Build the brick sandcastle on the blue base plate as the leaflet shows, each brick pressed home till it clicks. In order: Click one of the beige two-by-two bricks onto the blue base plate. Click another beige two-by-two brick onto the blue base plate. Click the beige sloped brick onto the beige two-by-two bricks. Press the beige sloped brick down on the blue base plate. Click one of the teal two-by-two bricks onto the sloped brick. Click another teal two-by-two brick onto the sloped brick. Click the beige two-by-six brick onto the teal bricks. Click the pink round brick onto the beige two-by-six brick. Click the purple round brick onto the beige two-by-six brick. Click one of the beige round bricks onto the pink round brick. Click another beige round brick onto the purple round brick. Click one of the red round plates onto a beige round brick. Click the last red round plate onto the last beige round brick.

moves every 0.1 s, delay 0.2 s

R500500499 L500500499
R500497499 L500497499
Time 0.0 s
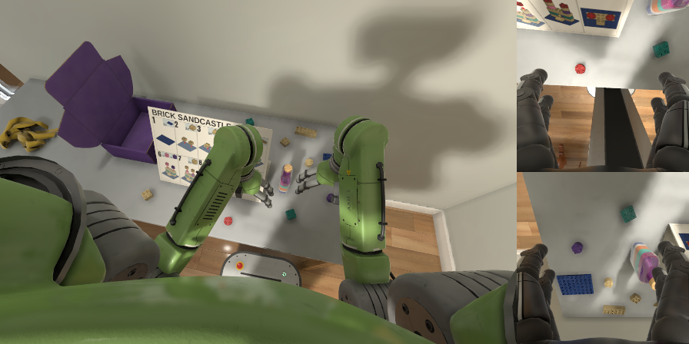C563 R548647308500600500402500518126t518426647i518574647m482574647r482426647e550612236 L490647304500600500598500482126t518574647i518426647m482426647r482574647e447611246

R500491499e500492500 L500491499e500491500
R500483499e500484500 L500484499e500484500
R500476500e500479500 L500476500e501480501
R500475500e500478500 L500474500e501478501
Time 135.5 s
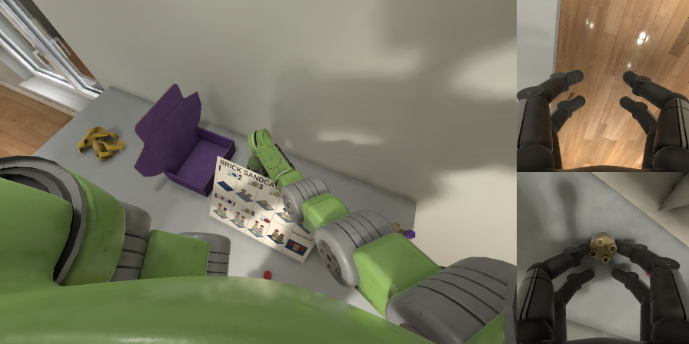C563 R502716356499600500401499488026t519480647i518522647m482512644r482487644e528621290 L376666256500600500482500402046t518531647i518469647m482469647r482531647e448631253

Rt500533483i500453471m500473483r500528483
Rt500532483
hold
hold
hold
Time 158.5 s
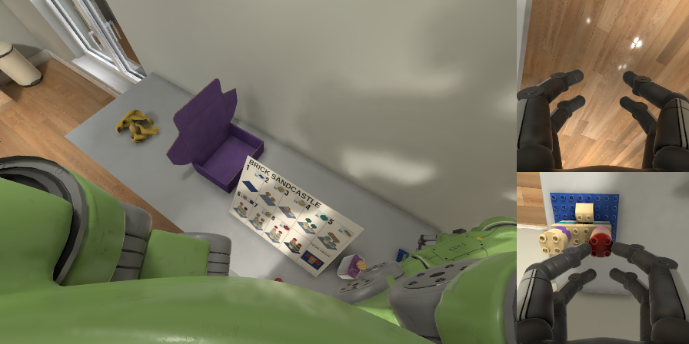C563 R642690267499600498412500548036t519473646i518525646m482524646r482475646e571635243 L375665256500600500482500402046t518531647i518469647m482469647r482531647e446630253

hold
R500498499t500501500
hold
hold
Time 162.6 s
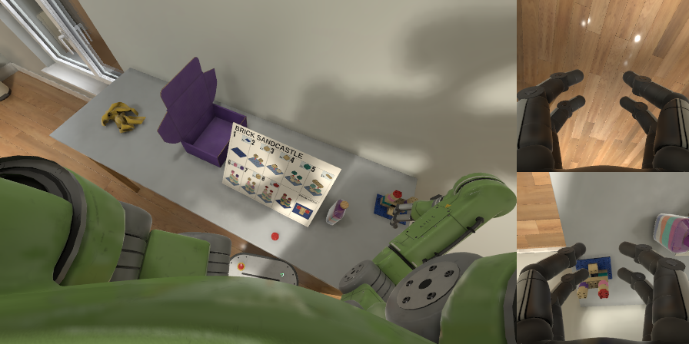C563 R616667287499600499412500548038t519473647i518527647m482527646r482473646e559630244 L375665258500600500482500402046t518531647i518469647m482469647r482531647e447630256

hold
hold
hold
hold
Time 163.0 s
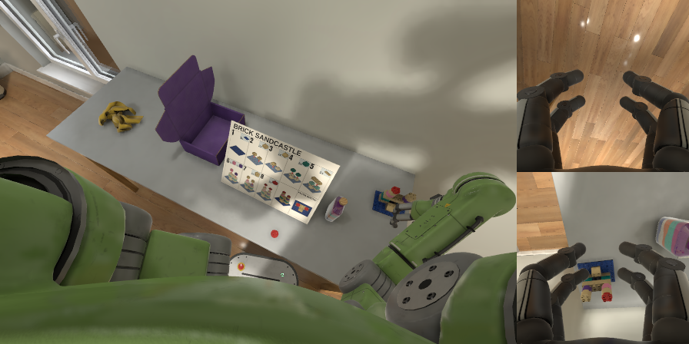C564 R615667285499600498412500548038t519473647i518527647m482527646r482473646e558629241 L375665256500600500482500402046t518531647i518469647m482469647r482531647e447630252

R496497507500499500500
R492496521500498500500e504494507
R486495533500496500500
R479494537500494500500
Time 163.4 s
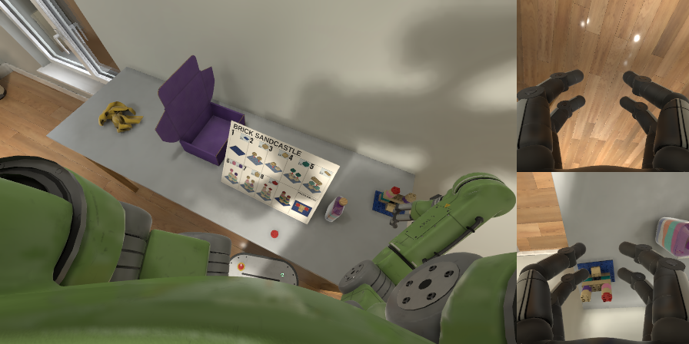C563 R614667289499600498412500548038t519473647i518527647m482527646r482473646e559628244 L375666257500600500482500402046t518531647i518469647m482469647r482531647e447630254

R466494532500491500500
R454494523500489501500
R447496513500489501500
R445497507500489501500
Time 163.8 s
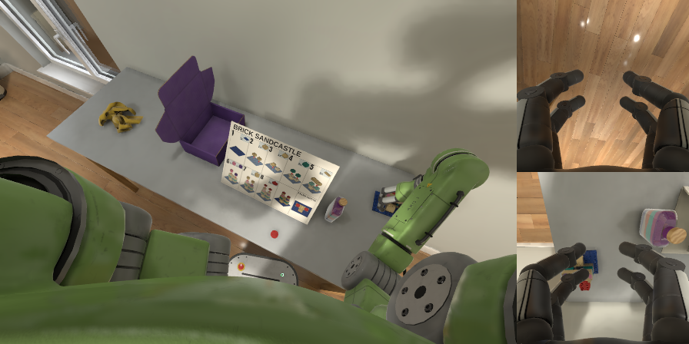C563 R603665301500600497407501538038t519473647i518527647m482527646r482473646e557627245 L375666256500600500482500402046t518531647i518469647m482469647r482531647e447630253

R445499503500489501500
R446502501500490501500
R446507499500492501500
R446510496500493501500
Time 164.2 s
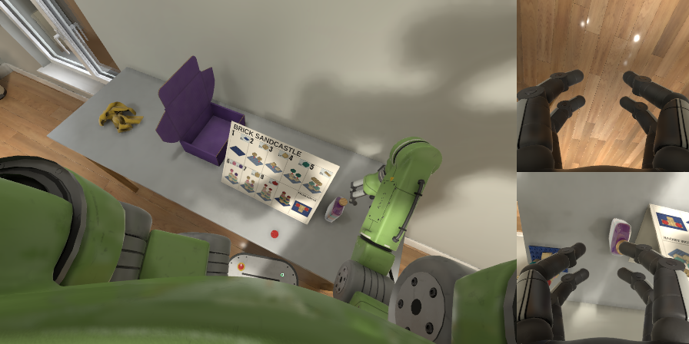C563 R580664306500600497403501523038t519473647i518527647m482527646r482473646e552627240 L375666256500600500482500402046t518531647i518469647m482469647r482531647e447630254

R447514492501495502500
R449518489
R451522487501501501500
R453524485501502501500
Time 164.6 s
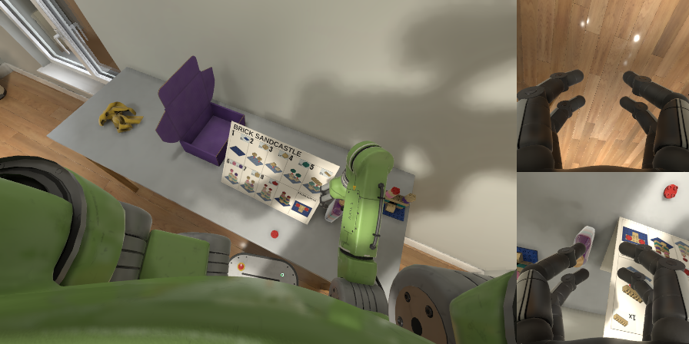C563 R557669304501600498401501514038t519473647i518527647m482527646r482473646e550633232 L375666256500600500482500402046t518531647i518469647m482469647r482531647e447630253

R455527485501504501500
R456530485501505501500
R458534486501506502500
R461536487501507502500
